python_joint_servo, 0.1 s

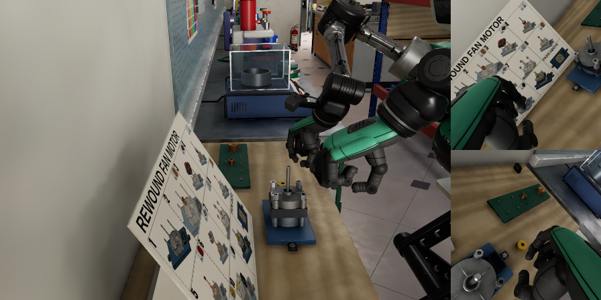R joints 132 21 -112 114 96 -98 155, 429 -65 971, 5 9 -99, 38 -92 -6, 8, tips 17 30 107, 18 64 108, 6 43 74, -10 40 66, -21 39 59. L joints 91 84 -54 135 90 -78 34, 410 228 1062, 0 -2 -100, -95 33 -1, 8, tips 17 -30 106, 18 -64 108, 6 -43 75, -10 -40 66, -22 -39 60. Torso joints 211. Base. Camera 573 762 1363, 3 -92 -39, -100 -2 -3
right.servo_j([2.307, 0.358, -1.963, 1.996, 1.674, -1.712, 2.697])
right.gripper.move(0.008)
right.move_thumb(0.017, 0.030, 0.107)
right.move_index(0.018, 0.064, 0.108)
right.move_middle(0.006, 0.043, 0.074)
right.move_ring(-0.010, 0.040, 0.066)
right.move_little(-0.021, 0.039, 0.059)
left.servo_j([1.588, 1.469, -0.946, 2.350, 1.562, -1.358, 0.585])
left.gripper.move(0.008)
left.move_thumb(0.017, -0.030, 0.106)
left.move_index(0.018, -0.064, 0.108)
left.move_middle(0.006, -0.043, 0.075)
left.move_ring(-0.010, -0.040, 0.066)
left.move_little(-0.022, -0.039, 0.060)
torso.move(0.211)
base.move(0.000, 0.000, 0.000)

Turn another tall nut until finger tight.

right.servo_j([2.357, 0.465, -1.970, 2.100, 1.607, -1.675, 2.535])
left.servo_j([1.613, 1.366, -0.993, 2.400, 1.412, -1.457, 0.867])
left.gripper.move(0.009)
left.move_index(0.018, -0.063, 0.108)
left.move_middle(0.007, -0.043, 0.074)
left.move_ring(-0.009, -0.040, 0.066)
left.move_little(-0.021, -0.039, 0.060)
